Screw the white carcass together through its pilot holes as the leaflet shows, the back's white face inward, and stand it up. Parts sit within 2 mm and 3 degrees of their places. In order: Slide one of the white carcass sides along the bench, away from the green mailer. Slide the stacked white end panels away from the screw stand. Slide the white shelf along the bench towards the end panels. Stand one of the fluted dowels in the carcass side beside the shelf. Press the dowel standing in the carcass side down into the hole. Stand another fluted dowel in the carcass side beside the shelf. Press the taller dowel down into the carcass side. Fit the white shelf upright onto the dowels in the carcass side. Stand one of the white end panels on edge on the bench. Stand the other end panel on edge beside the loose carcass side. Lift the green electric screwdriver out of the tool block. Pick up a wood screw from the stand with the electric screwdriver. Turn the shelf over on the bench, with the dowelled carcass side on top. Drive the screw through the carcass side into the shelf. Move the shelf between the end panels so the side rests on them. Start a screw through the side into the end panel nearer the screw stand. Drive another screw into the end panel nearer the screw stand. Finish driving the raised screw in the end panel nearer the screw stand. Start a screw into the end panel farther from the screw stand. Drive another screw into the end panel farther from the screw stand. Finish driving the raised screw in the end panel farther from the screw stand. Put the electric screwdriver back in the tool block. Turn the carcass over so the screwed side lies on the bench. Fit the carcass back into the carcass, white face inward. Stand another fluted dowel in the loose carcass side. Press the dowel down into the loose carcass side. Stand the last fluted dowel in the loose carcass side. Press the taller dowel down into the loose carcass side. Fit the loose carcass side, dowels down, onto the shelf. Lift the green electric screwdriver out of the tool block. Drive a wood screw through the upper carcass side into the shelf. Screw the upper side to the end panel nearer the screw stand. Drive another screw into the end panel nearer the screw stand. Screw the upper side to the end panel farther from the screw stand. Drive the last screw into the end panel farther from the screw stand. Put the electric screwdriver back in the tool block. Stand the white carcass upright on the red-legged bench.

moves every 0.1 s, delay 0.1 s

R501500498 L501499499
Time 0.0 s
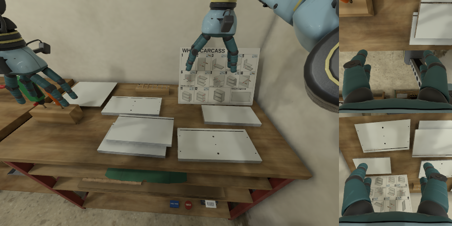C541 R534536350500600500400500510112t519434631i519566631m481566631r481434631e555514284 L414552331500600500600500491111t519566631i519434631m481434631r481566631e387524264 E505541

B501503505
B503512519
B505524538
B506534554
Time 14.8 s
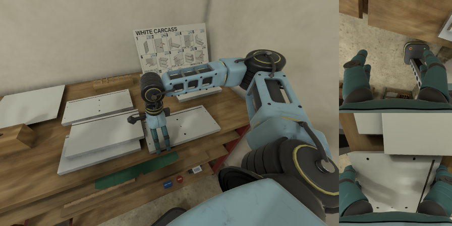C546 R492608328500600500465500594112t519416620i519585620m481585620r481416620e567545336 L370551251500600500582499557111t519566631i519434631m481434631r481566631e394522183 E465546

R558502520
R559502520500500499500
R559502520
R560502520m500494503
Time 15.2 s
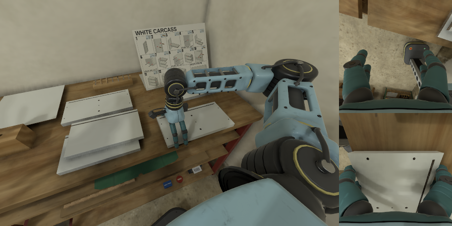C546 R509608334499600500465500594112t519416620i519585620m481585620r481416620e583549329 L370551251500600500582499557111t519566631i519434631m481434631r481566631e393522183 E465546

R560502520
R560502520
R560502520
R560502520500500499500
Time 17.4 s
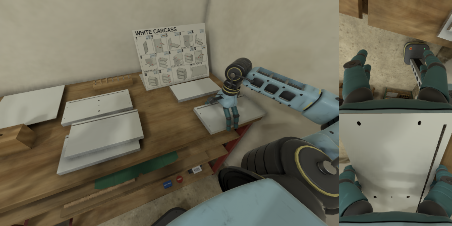C546 R561608352500600500464500593112t519416620i519584620m481585620r481416620e612559296 L370551251500600500582500557111t519566631i519434631m481434631r481566631e393522184 E465546

Rt500496497i500505497m500505497r500495497
R503503501t499491494i500507495m500509494r500491494
R502501501t499490492i500508494m500509493
R501496500t499491493i500504497m500504497r500496497
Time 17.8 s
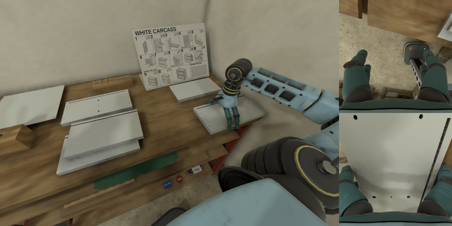C546 R561609353500600500465500594112t519411617i519590616m481591616r481409616e611559295 L370551251500600500582500557111t519566631i519434631m481434631r481566631e393522183 E465546

R501491499t500496497
R500486499t500498498m500499501
R500482499t500501501
R500480499
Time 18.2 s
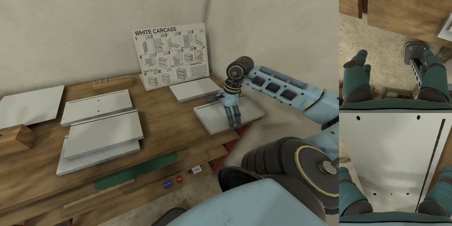C546 R561607353500600500465500594112t519407614i519593614m481593614r481407614e612559295 L370550251500600500582500557111t519566631i519434631m481434631r481566631e393522183 E465546

R500480499
R501483499e497502505
R501487499
R500491499
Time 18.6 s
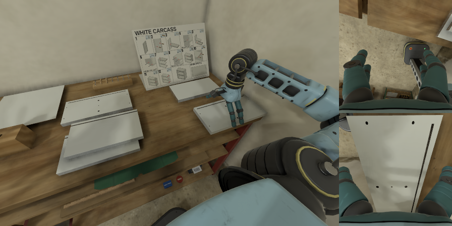C546 R561601353500600500465500594112t519407614i519593614m481593614r481407614e611559296 L370550251500600500582500557111t519566631i519434631m481434631r481566631e393522183 E465546

hold
R500498499
hold
hold
L505501507502501503500
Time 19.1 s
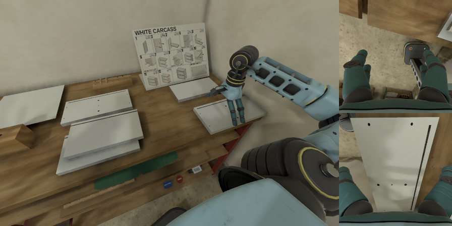C546 R561599353500600500465500594112t519407614i519593614m481593614r481407614e611559296 L370550251500600500582500557111t519566631i519434631m481434631r481566631e393522183 E465546

L510502517505502507500e497504502
L518504530508503512500e494507506
L524506542512504516500e492509510
L531509553514505519500e494502515
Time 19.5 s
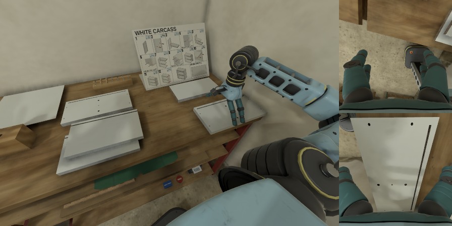C546 R561599353500600500465500594112t519407614i519593614m481593614r481407614e611559296 L373551257492600505583504556111t519566631i519434631m481434631r481566631e392523184 E465546

L536512562515506520500
L540515569515507520500
L543518572515508518500
L544521573513508515500e508478547
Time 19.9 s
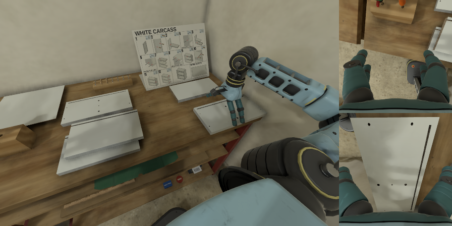C546 R561599353500600500465500594112t519407614i519593614m481593614r481407614e611559296 L383555277472594520584514552111t519566631i519434631m481434631r481566631e391522190 E465546

L544523573512508512500e512478554
L544525572509508508500e515481560
L544527572508508505500e518487565
L544529571506508502500
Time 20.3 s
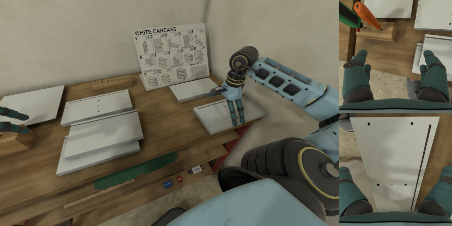C546 R561599353500600500465500594112t519407614i519593614m481593614r481407614e611559296 L396562300462587532586520547111t519566631i519434631m481434631r481566631e394515206 E465546

L544531570504508499500
L544533568502508496500
L543534567501507494500
L541534563500506492500
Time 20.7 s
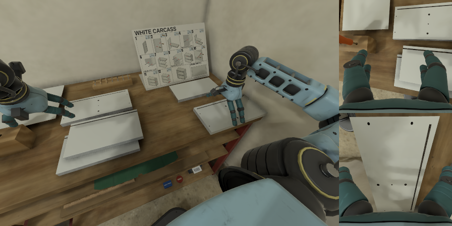C546 R561599352500600500465500594112t519407614i519593614m481593614r481407614e611559296 L410571322465586537589518541111t519566631i519434631m481434631r481566631e401514227 E465546

L539533559499506490500
L535531553499505489500
L531528546499505489500
L525524537499504490500
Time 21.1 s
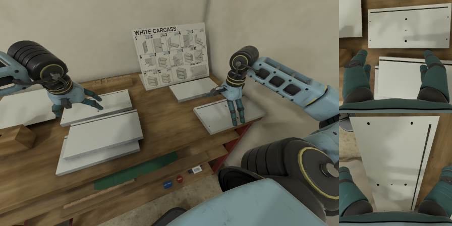C546 R561599352500600500465500594112t519407614i519593614m481593614r481407614e611559295 L422581340476590537593510536111t519566631i519434631m481434631r481566631e408522246 E465546

L520519530499503491500
L515514522499502493500
L511510516500501495500
L507506509500501497500
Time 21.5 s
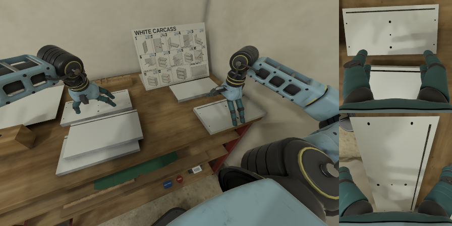C546 R561599352500600500465500594112t519407614i519593614m481593614r481407614e611559295 L428588349486592535595502533111t519566631i519434631m481434631r481566631e415530255 E465546

hold
hold
hold
hold
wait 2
